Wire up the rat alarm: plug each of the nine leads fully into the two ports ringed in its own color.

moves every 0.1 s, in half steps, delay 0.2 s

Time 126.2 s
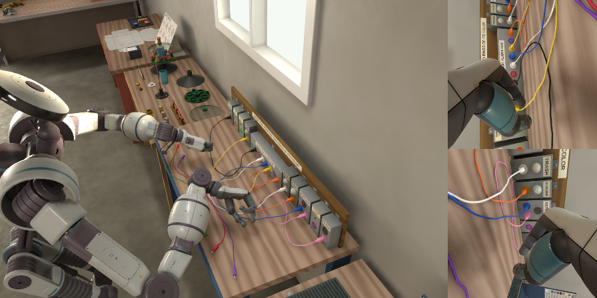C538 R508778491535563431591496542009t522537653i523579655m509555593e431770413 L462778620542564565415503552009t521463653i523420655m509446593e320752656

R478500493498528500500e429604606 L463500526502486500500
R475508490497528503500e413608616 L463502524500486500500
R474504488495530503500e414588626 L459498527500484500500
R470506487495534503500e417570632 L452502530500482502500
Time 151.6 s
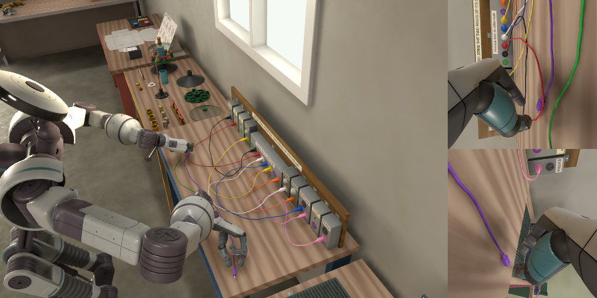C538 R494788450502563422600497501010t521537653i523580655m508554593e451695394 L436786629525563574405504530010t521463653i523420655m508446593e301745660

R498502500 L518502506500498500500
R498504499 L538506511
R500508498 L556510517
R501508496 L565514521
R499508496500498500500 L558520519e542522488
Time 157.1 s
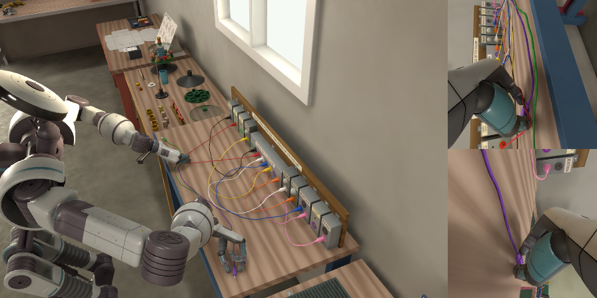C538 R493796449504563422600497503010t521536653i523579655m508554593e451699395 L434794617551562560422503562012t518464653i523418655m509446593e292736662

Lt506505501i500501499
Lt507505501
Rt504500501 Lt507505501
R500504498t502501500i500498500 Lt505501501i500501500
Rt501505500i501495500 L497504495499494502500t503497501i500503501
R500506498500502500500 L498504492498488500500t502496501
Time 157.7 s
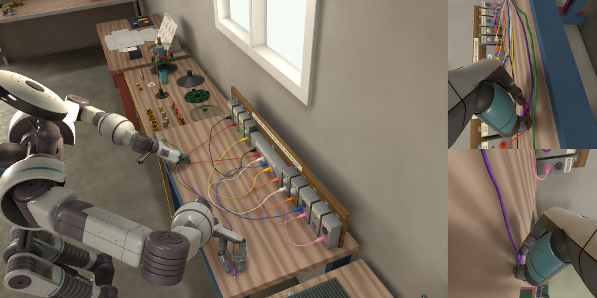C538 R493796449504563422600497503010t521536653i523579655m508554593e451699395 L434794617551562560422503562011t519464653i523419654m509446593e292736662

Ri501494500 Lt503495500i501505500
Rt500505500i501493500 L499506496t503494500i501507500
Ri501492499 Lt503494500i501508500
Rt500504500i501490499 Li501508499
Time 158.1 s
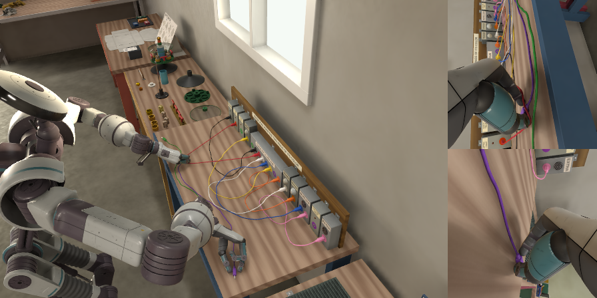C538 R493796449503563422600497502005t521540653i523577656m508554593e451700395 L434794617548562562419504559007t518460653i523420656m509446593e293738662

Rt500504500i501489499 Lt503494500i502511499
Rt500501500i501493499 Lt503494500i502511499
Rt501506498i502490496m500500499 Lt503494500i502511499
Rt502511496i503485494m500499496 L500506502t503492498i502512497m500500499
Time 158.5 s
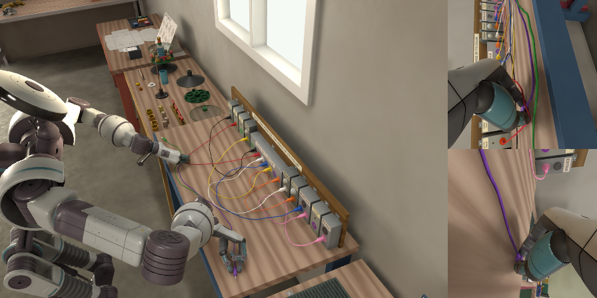C538 R493795450504563422600496502000t521544654i524574657m508554593e451700395 L434794616548562562419504559001t519456654i523423656m509446593e293739662

R499502496t501514495i503481493 L504502507501502504500t503485495i503519494m500500496
R500494498m500500496 L509500512500506502500t504480493i504524492
R502484500500496502500t501513496m501500496 L520500524500514502500t504480494i504523493m500500496
R507474502500488500500t502509497i502488496m501500496e492480485 L530498532500522502500m500500496
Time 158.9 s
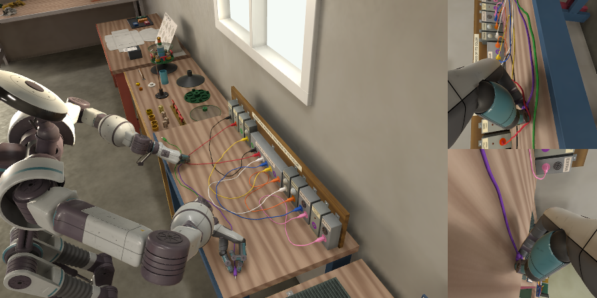C538 R493795449504563422600496502000t521545653i524573656m508554590e451700395 L434794616548562561420504559000t519454654i524427657m509446591e294738662

R516472506500480500500t502506499i501492498m500500496e492470485 L541498533500526500500m500500496
R526474512500472502500m500500496 L547498534498530500500t504481494i503520493m500500496
R537478516500468502500m500500496e483486471 L552494528498532500500t505480494i503521493m500500496
R541482517500466500500t501508497m500500497e476506461 L553486524500530500500m500500496
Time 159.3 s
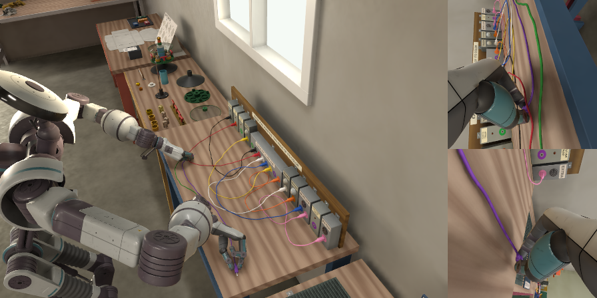C538 R495791450510563423599497510000t521544653i524572656m509554585e450696393 L440793622556562554429503570000t518455654i525428657m509446586e294733664

R540488513500466500500t502510497i502490497m500501497e476508461 L547474515500528500500m500500496e532466513
R533492510502470500500t502511496i502488496e476508463 L537466507498524499500m500499497e525468510
R518494506502482500500t502512497i502487496m500501498e484506475 L519474502498514499500
Rt502514496i502486495m500501499e490506486 L507488502t504481494i502520493m500499498
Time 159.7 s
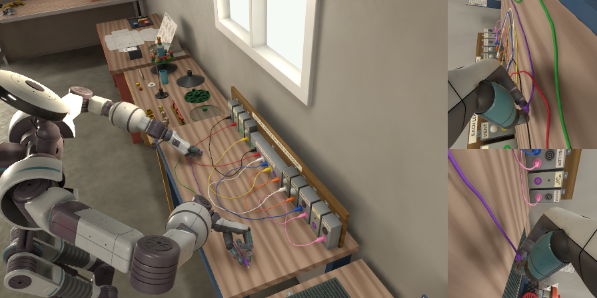C538 R504787454528562427594498534000t521543653i524572656m509554581e446695386 L452791626567563540447502585000t518454654i525428657m509446581e301725667

R500502500500498498500t502512497i502488496m500501499 Lt504486496i501515495
R502500501t501508498i501492498 Lt504488497i501513496
Rt502507498i501493498 Lm500500501
hold
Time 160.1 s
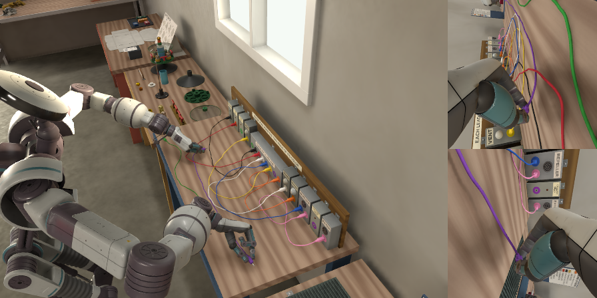C538 R507786454534563430591498541000t521544653i524571656m509555579e444696383 L454787626570562535452503588000t518455654i525428657m509444579e303722667

Rm500500501
L498500499
hold
hold
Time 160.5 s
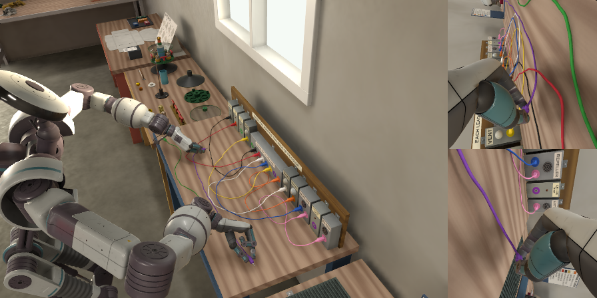C538 R507786455534562430591497542000t522543653i524572656m509556579e444696383 L455787626570563535452504588000t519455654i524428657m509444579e303722667

hold
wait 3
R509484504500488500500 L507480494
R519468510500476500500 L517462486
R529466516500470500500t501508498i501491498 L535460467500502500500t503487496i502515496
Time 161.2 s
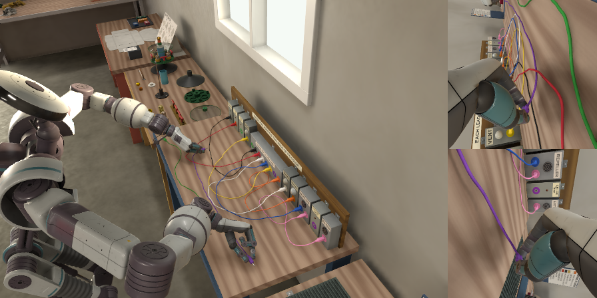C538 R507786455535562430590497543000t522543653i524572656m509556580e444696383 L454787626569563535452504588000t519455654i524428657m509444579e303722667

R533480519502466501500t502510497i502490497 L554472450500504500500i502514496
R541490523502464501500t502511497i502488496m500500499e473508465 L564486441500504502500t503487497
R545496524500464500500t502513496i502487495 L567496438500504502500
R545498524500462500500t502514496i502486495 L567500436500504500500
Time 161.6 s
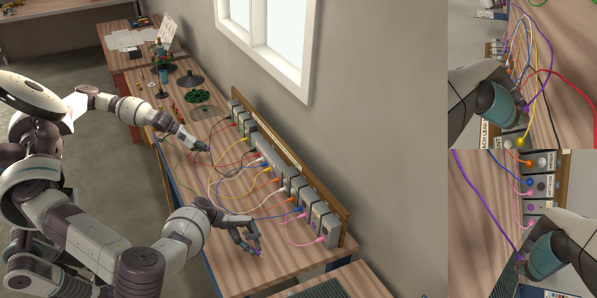C538 R514780459550563440578498562000t522543653i524572656m509556580e439693377 L463779617570563534454504589000t518455654i524428657m509444579e310724667

R543498522502462500500t502516495i502485495 L565500437
R541498523502464500500 L565498437502504500500t503485496
R541500523502462500500t502515495 L565500437t503484495i502515495
R545502522502462500500e494492493 L564500435500504498500t503486496i502513496
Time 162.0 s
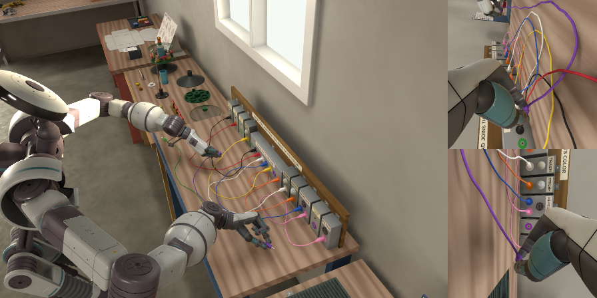C538 R524779465564563455559498581000t521544653i524572656m509556579e436694372 L478779603571563532456503590000t518456655i524429657m509444579e327733663

R545502522502462500500e500488500 L564502435t504485496i502515496m500500499
R545498524502462500500 L565500437500504500500t505483495i503517495e578518466
R545498522500464500500 L565500437t504485496i502516495e578510464
R545498522500464500500 L565500437500504500500t505483495i503517495e575512461
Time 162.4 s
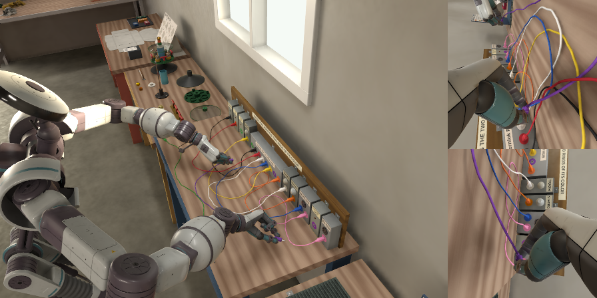C538 R534780471573563474535497594000t521545653i524572656m509556579e435693372 L492779589572563530459503591000t517455654i524428657m509444579e344740656

R545502522500462502500 L563502437500504500500t505482494i503518494
R546502522502464501500 L563502437500504500500t505480494i503519494
R547502523502464500500 L565500439t505479494i503521493
R546508520500464500500t502512497i502486496 L568502442500504500500
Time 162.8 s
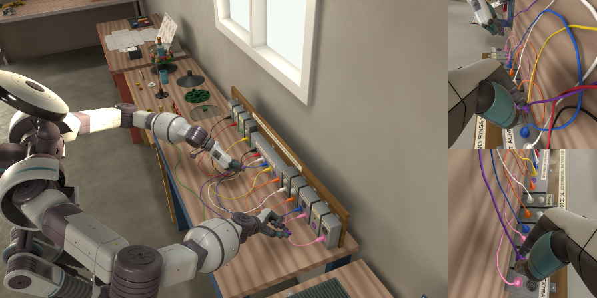C538 R544779477577563495508498600000t521545653i524572656m509556579e438690375 L506779575572563528461503592000t518455654i525429657m509444578e361743647

R547512517500464500500t503513496i503485495 L572506449
R547518515500464500500t503514496i503484495 L574514474500504498500
R545524516500466502500 L571524495
R543524514500476502500 L556524511
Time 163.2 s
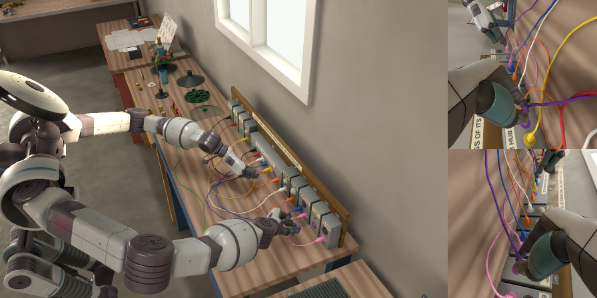C538 R554782482576563516481497598000t522544653i524572656m509556579e444689384 L522780563573563526464503593000t517454654i526429657m509444578e377744636

R537522516500486500500t502512496i501487495 L539516515
R521512509t502508498i501491497 L517508512
R505504503t502507498i501493497 Lt506484496i500516495
Ri501493498 Lt506488497i500512496
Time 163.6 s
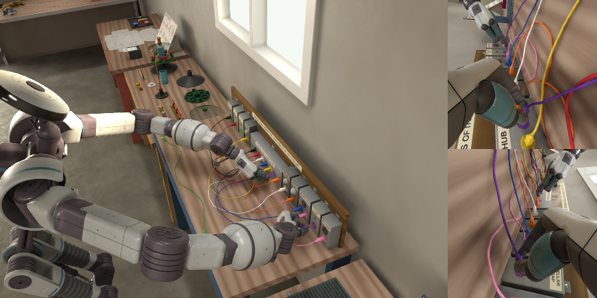C538 R563787485572564529465497594000t522544653i524572656m509556579e451695395 L533785565573563526465503594000t517454654i526429657m509444578e386742630

Ri501492498m500500501
Lm500500501
R500502500500498500500
R502500500
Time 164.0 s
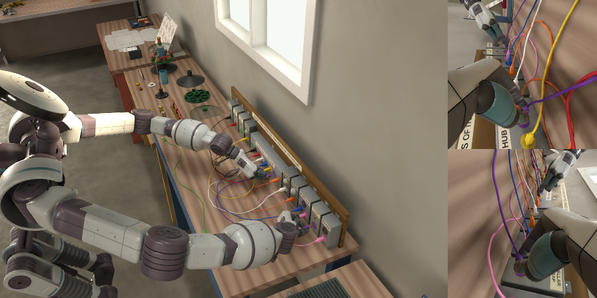C538 R563787485572563528466497594000t522544653i524573656m509556579e452695396 L533785565573563526465503594000t518455655i524428657m509444578e386742630

R506500499500494500500 L502500500500496502500
R508500498500490500500 L502500500499492504500
R510502500 L504502499499490504500
R509502502 L504502501499490504500
